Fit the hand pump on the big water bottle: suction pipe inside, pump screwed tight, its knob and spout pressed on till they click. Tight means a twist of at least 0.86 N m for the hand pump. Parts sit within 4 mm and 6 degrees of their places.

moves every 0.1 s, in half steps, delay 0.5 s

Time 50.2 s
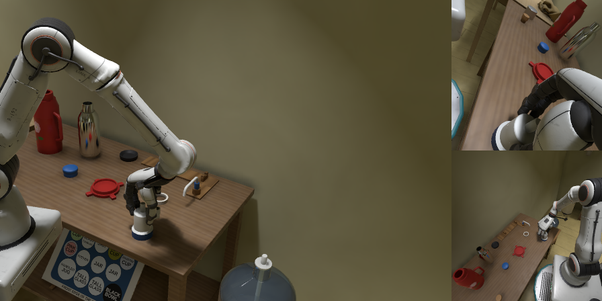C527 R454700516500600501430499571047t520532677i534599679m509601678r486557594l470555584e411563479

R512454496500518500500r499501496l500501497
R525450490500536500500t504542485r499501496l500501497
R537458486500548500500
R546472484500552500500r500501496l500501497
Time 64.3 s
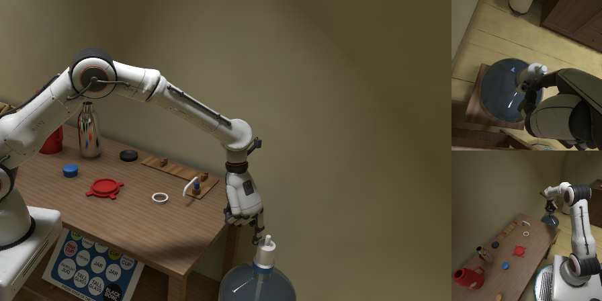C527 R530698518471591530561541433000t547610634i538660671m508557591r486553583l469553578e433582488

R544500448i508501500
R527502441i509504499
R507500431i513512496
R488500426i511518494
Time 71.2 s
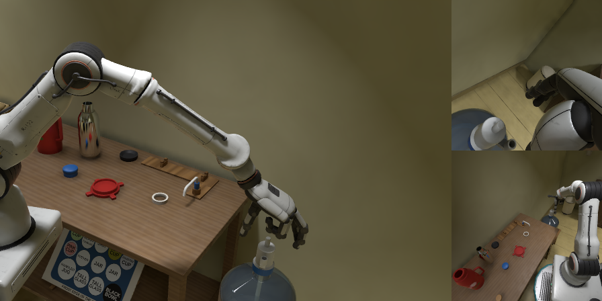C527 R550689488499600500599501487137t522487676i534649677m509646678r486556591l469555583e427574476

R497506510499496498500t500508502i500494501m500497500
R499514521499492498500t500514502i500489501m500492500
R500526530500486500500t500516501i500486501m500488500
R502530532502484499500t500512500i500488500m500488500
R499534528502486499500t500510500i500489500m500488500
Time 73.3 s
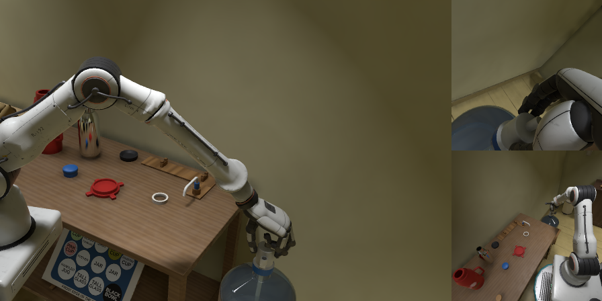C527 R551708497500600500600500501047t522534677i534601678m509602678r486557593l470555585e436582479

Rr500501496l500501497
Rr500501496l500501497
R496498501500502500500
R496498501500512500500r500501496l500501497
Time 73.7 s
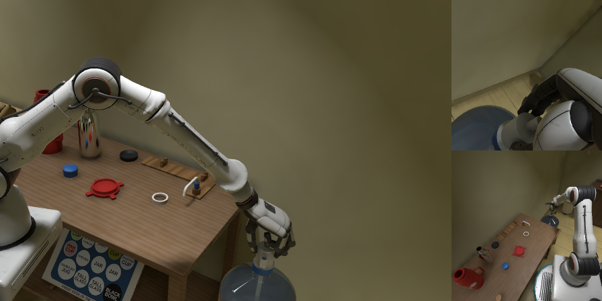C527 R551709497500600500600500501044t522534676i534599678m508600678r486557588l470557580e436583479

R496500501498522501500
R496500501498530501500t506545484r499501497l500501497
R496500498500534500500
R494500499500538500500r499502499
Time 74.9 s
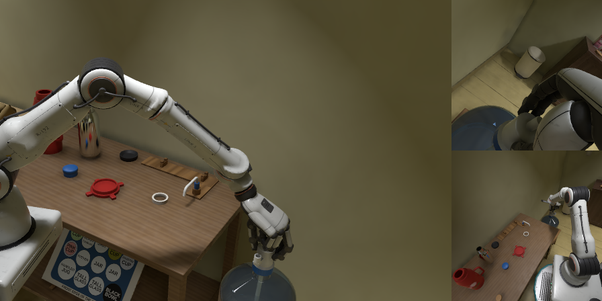C527 R551709497500600501589500455044t521535676i534599678m508600678r485560580l469559572e437585486

R496498501498524501500
R494498499501524502500
R493500501501524502500
R493500501498524501500
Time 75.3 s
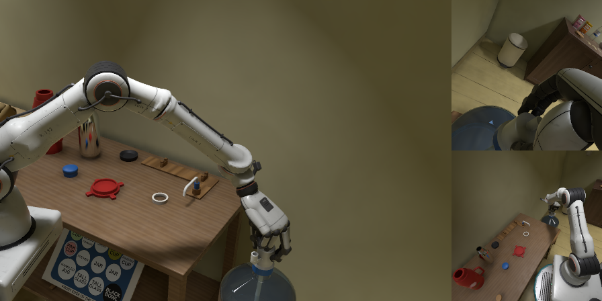C527 R552709497501600501578500438044t521535676i534599678m508600678r485560580l469559572e438588489

R493500501498524501500t508545483r500501499
R493500501501524502500
R493500501501526502500
R493500501500526503500
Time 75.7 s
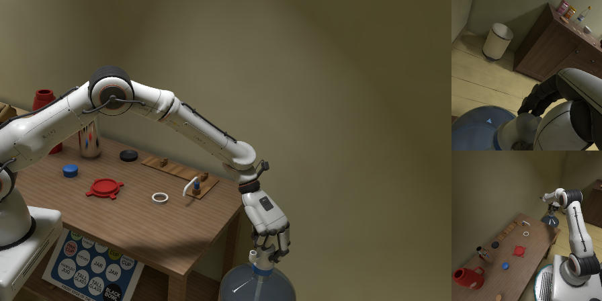C527 R552709497501600501567500426044t520535676i534599678m508601678r485560580l469559572e440591491

R493500501500526503500
R492500499501522502500
R490500500501518502500t512545483m499474490
R490500500501514502500
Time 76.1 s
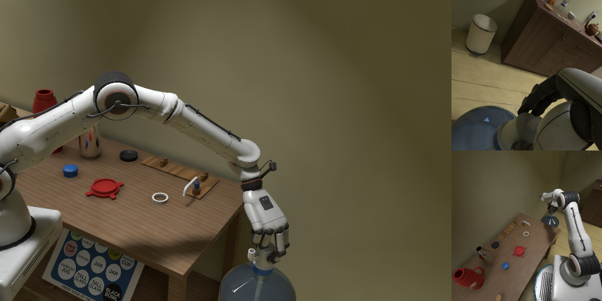C527 R552709497501600500552500415044t519535676i535599678m509601678r486561579l469559572e442596493

R490500500501512502500
R490500500501514502500t514546483m498473490
R497498500500498500500
Rt516546483
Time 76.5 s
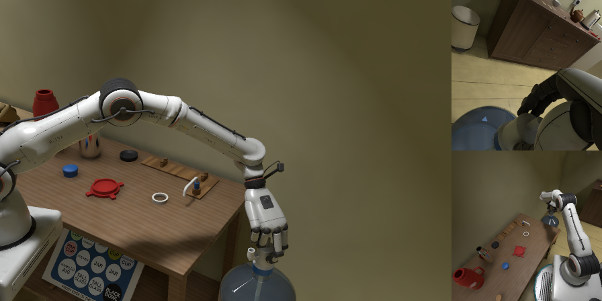C527 R552709498501600500543500409044t516535676i535598678m509601678r486561579l469559572e445600494

hold
hold
hold
R497498500500514500500
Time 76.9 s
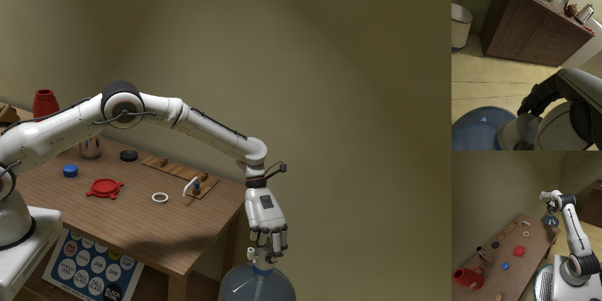C527 R552709497501600500542499409044t516534676i535597678m509601678r486561579l469559572e445600495

R497498500500524500500t516546483i495473491
R496498498500528500500
R496498498501526502500t519547483
R494498499501518502500
R493498498t523547483i496474492
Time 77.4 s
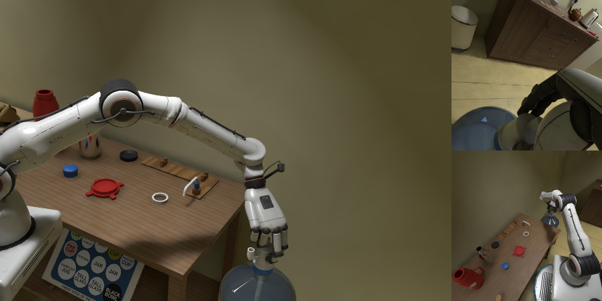C527 R552709497501600500542499409044t517534676i535598678m509601678r486561579l469559572e445601495

R493498498500508500500
Rt524547482
Rt519536489i496480494m499479493
R494496499t507513498i498493498m499493498
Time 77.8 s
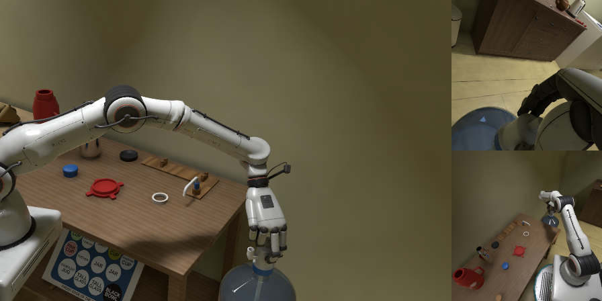C527 R553709497501600500529500404043t513534676i534597678m509601678r486561579l469559572e447605496

Rt500499500i500501500m499500500
Rt500499500i500501500m499501500
Rt500498500i499502500m500501500
Rt500498500i499502500m500502500
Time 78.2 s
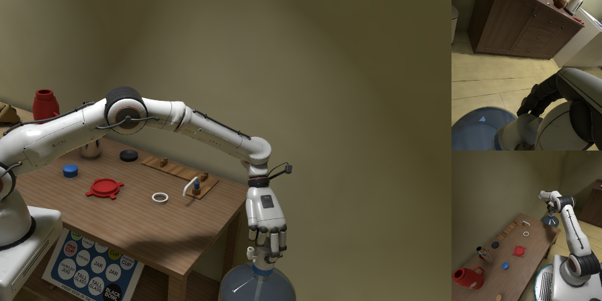C527 R553709497501600500529499404044t514534676i535596678m510601678r486561579l469559572e447605496

Rt502494500i499505500m500505500r500499502l500499502
Rt505491500i499511499m500510499
R499494498t506492500i499511499r500497508l501497507
R499480498t505496501i499506500m500503500r500498506l501499504
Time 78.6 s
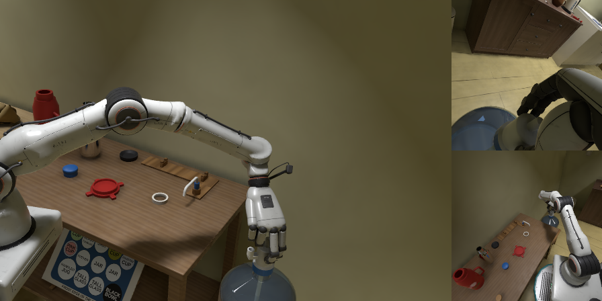C527 R552708497501600500527499404049t513532676i536599678m509603678r486561579l469559572e447606496

R499464498i500501500m500498500l501498507
R494442502t502500500i500499500r500500503l501499506
R485430507500496500500t501501500i500499500r500500503
R458424520500488500500r500500503
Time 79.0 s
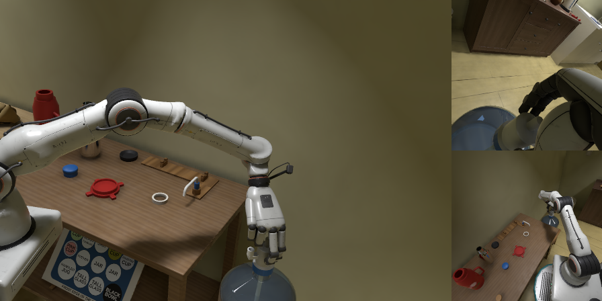C527 R552708497501600500526499403067t518523676i534610678m509613678r486559583l469558575e447606496

R430430534500480500500r500500503l501500501
R410438547500476500500r500500503
R398450554498474501500
R392464556500474503500r500499502
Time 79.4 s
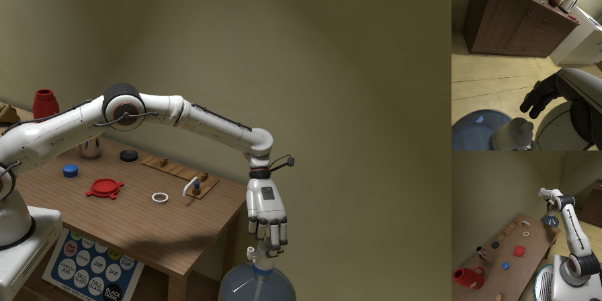C527 R551697498501600500527500404067t521522677i534611678m509611678r486558589l469555583e444600495

R389472556500474503500
R390480555500476503500
R387484560500474503500
R387490560500474503500
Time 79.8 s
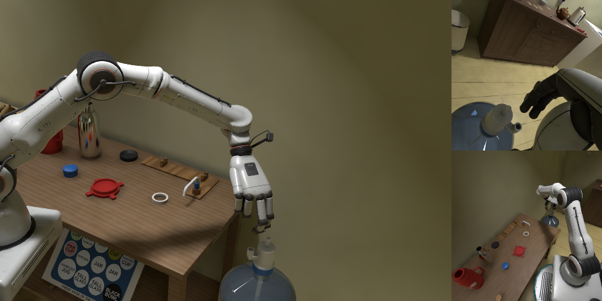C527 R533684507502600500543499410067t521523677i534610678m509611678r486558593l470555584e427579495

R387492557500476503500
R387496557501476504500
R387500560502474503500
R389502559502474503500
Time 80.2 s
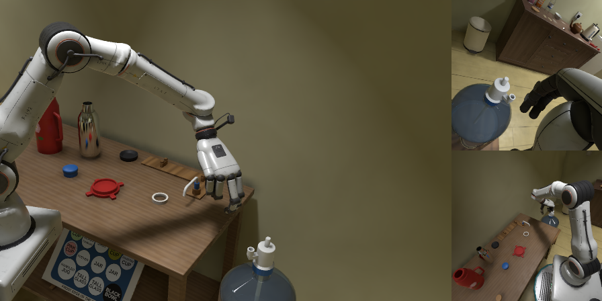C527 R509680520502600500560499420067t521523677i534610678m509611678r486557594l470555584e409566494

R389504559501474504500
R387506560500474503500
R387508560500474503500
R390510560501474504500
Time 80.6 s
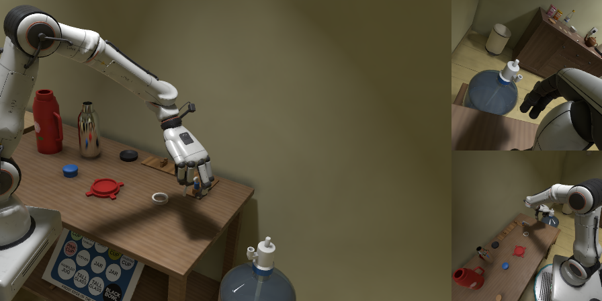C527 R482679534502600500576498435067t521523677i534610678m509611678r486557594l470555584e393559490

R388512561501474504500
R390512560501474504500
R390514560501474504500
R390516557501474504500
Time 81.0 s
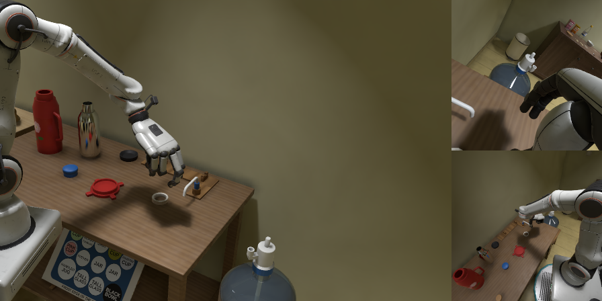C527 R458680546502600499587498451067t521523677i534610678m509611678r486557594l470555584e383556487

R389516559501474504500
R389518559501474504500
R388520561501474504500
R388522561502474506500
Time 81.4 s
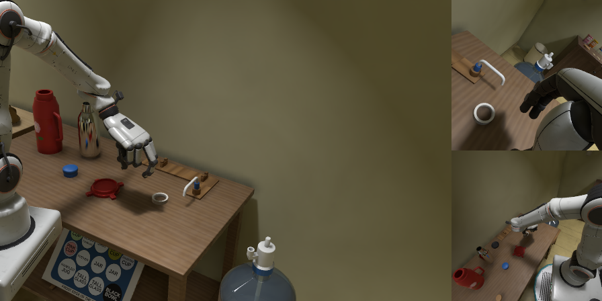C527 R436683557502600499594498466066t521523677i534610678m509611678r486557594l470555584e377556487

R391522559502474506500
R389524559502474503500
R391524559502474503500
R399524556501476504500
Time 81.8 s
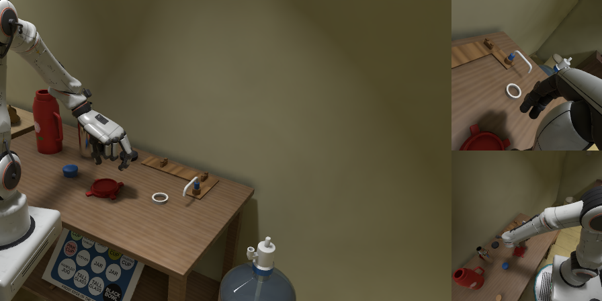C527 R412687570502600499599498485066t521523677i534610678m509611678r486557594l470555584e372556492

R413522547501478504500
R430518537501482504500
R448512528501488504500
R471506518502492503500
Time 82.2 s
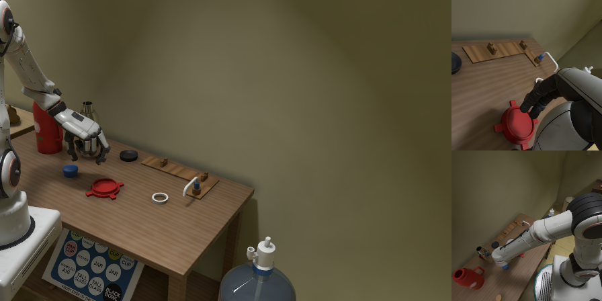C527 R388692582502600500600498505066t521523677i534610678m509611678r486557594l470555584e366559500

R491504507
R501500502501500502500
hold
hold
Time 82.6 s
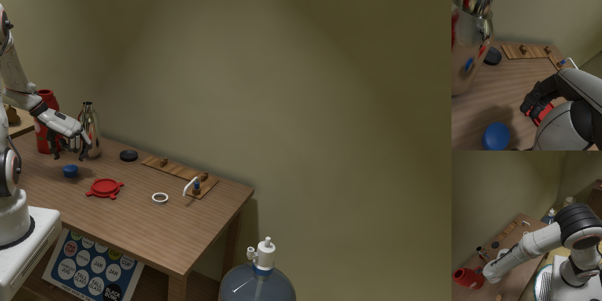C527 R373696590501600499598500518066t521523677i534610678m509611678r486557594l470555584e361562506

R502510503500498500500
R505528509
R507544512500498500500
R507552509501498502500
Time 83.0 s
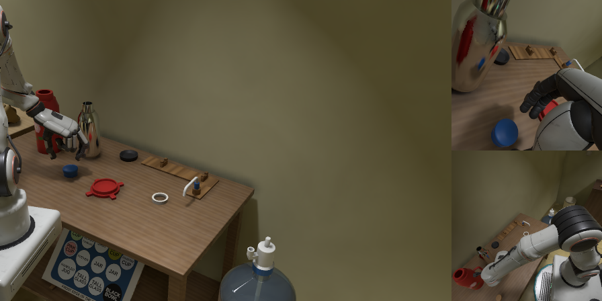C527 R371697591500600500598500519066t521523677i534610678m509611678r486557594l470555584e360563507

R504548505501498502500
R503540500
R502526499
R502520496
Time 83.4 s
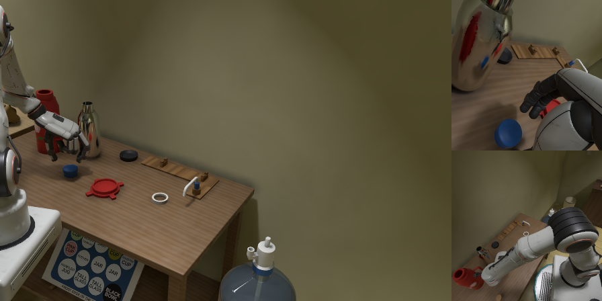C527 R372702593500600500598500520066t521523677i534610678m509611678r486557594l470555584e360565511

R500510497
hold
hold
R502498499
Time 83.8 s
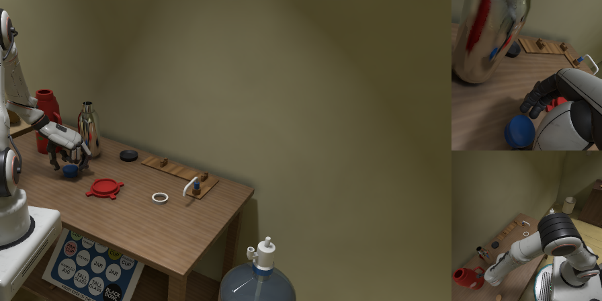C527 R372712594500600500598500521066t521523677i534610678m509611678r486557594l470555584e358569517

hold
hold
R503498498
R505498496
hold
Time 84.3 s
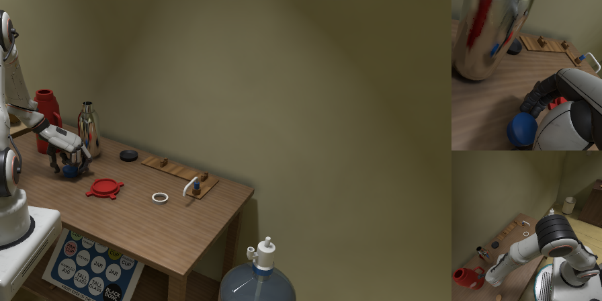C527 R372713594500600500598500521066t521523677i534610678m509611678r486557594l470555584e358569518

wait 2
Rt500504500i500496500m500496500
Rt500510500i500490500m500490500
Rt500512500i500488500m500488500
Rt500511500i500488500m500488500
Rt501500500i499500500m499500500
R502500499t502518496i499494498m499494497r500501498l500500499
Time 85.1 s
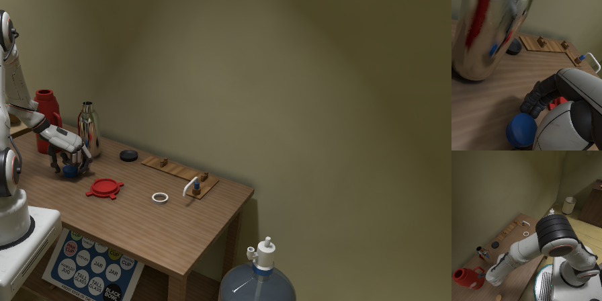C527 R373713594500600500598500521065t521524677i534609678m509610678r486557594l470555584e358569518

Rt504537489i498486496m499486494r500500496l500500496
Rt505547483i498477494m500478492r500500496l501500496
Rt504545484r500500496l501501496
R502496499t504546483i497474493m499476491r500500496l501501496
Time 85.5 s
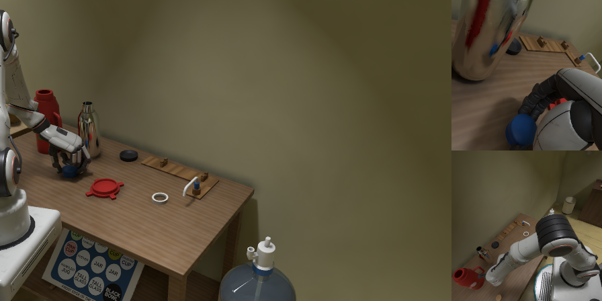C527 R373713594500600500598500521049t521530678i534600679m509600679r486557594l470555584e358569518

R500480497r500500496
R509460495500498500500r500501496l500501497
R540440487500494500500r500501496l500501497
R578428477498490501500
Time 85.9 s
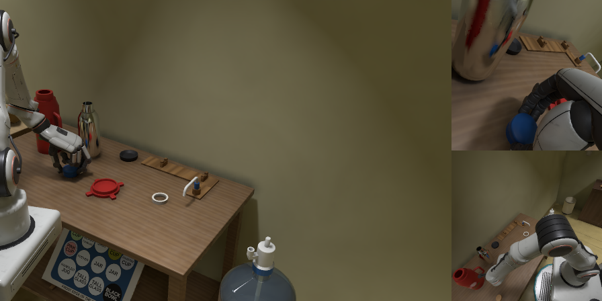C527 R373713594500600500598500521046t522534676i535601678m509601678r486557589l470556580e358569518

R601432467498486501500r499501497l500501497
R609444461500486500500
R608458457502488499500r499502498l500501498
R613464453500488497500
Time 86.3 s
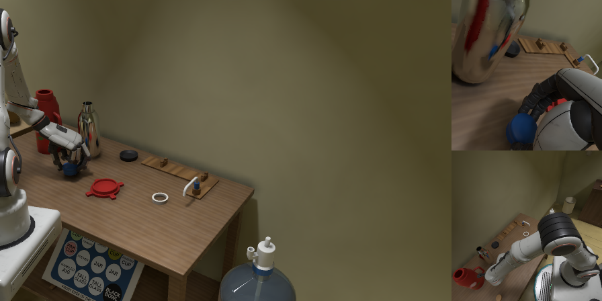C527 R374708593500600500598500522046t522534676i534601678m508601678r486557585l470557576e361565512

R614472452500486497500
R613476450500486497500t504546483r500502499l500501500
R612480449500488497500
R611482447500488497500
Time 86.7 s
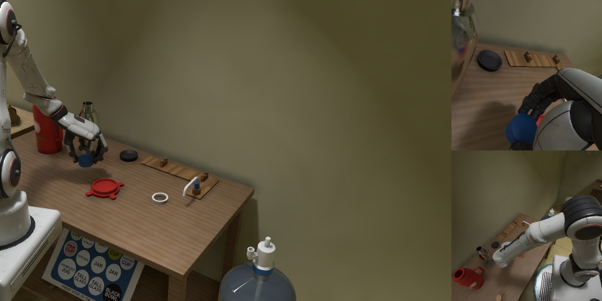C527 R395695587498600499595502532046t521534676i534601678m508601678r486558581l469558573e371558495

R612486446500488497500
R612486446500488497500
R608488447500488497500
R602490449499490496500
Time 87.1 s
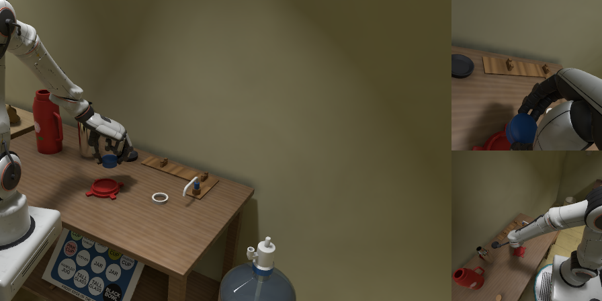C527 R423689575498600499590502543046t521534676i534601678m508601678r486561580l469560572e375555483

R585492457499492496500
R563494467500494497500
R550494474499494498500
R546494474499494498500
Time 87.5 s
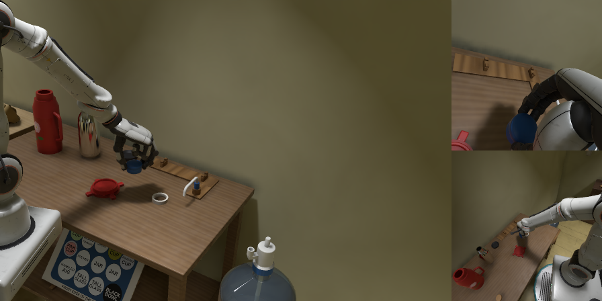C527 R444686565498600500586502551046t521534676i534601678m508601678r486561580l469560572e377554478

R547494476500496497500
R546496474500496497500
R545496473500494500500
R545496473499494498500
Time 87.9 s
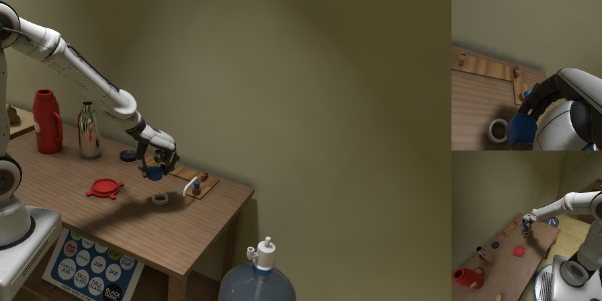C527 R461686556499600499582502557046t521534676i534601678m508601678r486561580l469560572e381555478

R543498474500494497500
R544498476500494497500
R554498468499494498500
R563498461500492500500t503546484
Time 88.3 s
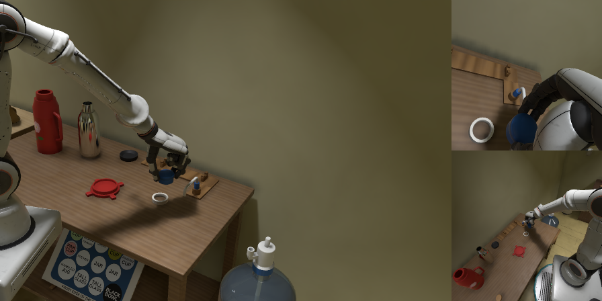C527 R470685552499600500580501559046t521534676i534601678m508601678r486561580l469560572e384555479

R568498457500492500500
R582500452499490498500
R595500444499488498500
R604500435500486497500
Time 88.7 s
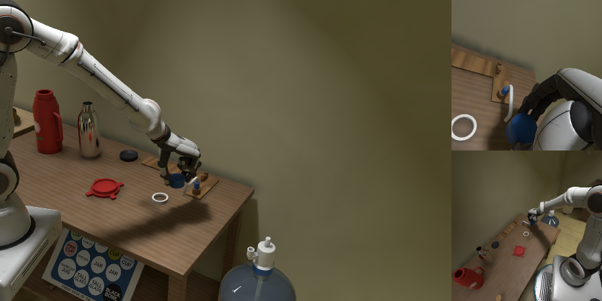C527 R480685547500600499578501563046t521534676i534601678m508601678r486561580l469560572e390556480

R604498432500486497500
R603500433499488498500
R600500433499488498500
R598500431500488497500
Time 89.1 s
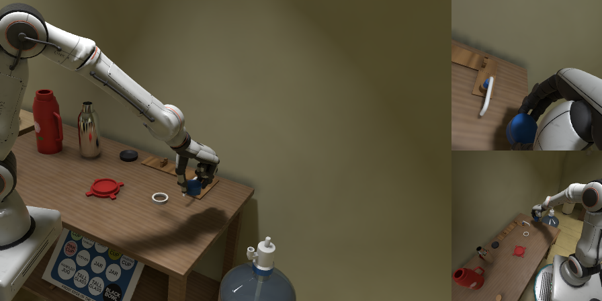C527 R497685537499600499573501568046t520534676i534600678m508601678r486561580l469560572e401560480

R599500428502488499500
R596500428502488499500
R594500425500488497500
R586500428498488497500
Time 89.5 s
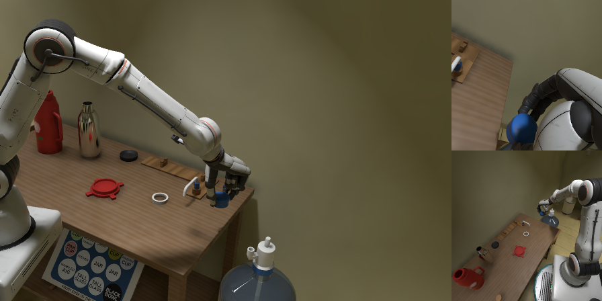C527 R520685523499600499565501576046t520534676i534600678m508601678r486561580l469560572e418568477

R574500435499490498500
R558498450500492497500
R542498460500494497500
R523496477
